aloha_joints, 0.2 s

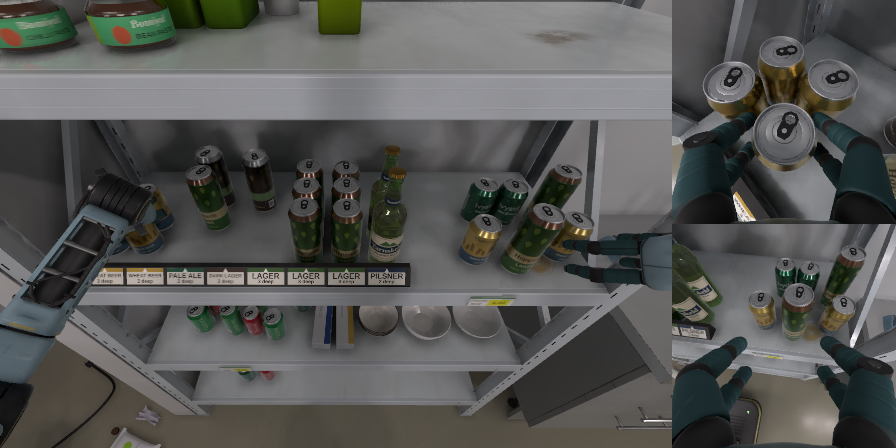R joints -7 35 44 137 60 -99 87, 416 -403 208, 70 9 -71, 14 -99 0, 75, tips 19 -46 131, 19 46 131, -19 46 131, -19 -45 131. L joints 32 42 -21 91 10 -84 148, 606 454 92, 50 50 -71, 70 -71 0, 56, tips 19 36 132, 19 -36 131, -19 -37 131, -19 37 131. Torso joints 933. Base. Head 0 45. Camera 135 0 556, 70 0 -71, 0 -100 0
[0.555, 0.727, -0.368, 1.587, 0.172, -1.463, 2.578, 0.50, 0.019, 0.036, 0.132, 0.019, -0.036, 0.131, -0.019, -0.037, 0.131, -0.019, 0.037, 0.131, -0.116, 0.614, 0.767, 2.388, 1.041, -1.723, 1.518, 0.67, 0.019, -0.046, 0.131, 0.019, 0.046, 0.131, -0.019, 0.046, 0.131, -0.019, -0.045, 0.131, 0.933, 0.000, 0.000, 0.000, -0.001, 0.786]

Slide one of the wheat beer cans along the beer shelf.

[0.554, 0.729, -0.366, 1.591, 0.174, -1.465, 2.577, 0.34, 0.019, 0.022, 0.129, 0.019, -0.013, 0.126, -0.019, -0.012, 0.126, -0.019, 0.012, 0.126, -0.117, 0.613, 0.768, 2.389, 1.042, -1.723, 1.518, 0.67, 0.019, -0.046, 0.131, 0.019, 0.045, 0.131, -0.019, 0.046, 0.131, -0.019, -0.045, 0.131, 0.933, 0.000, 0.000, 0.000, 0.001, 0.786]
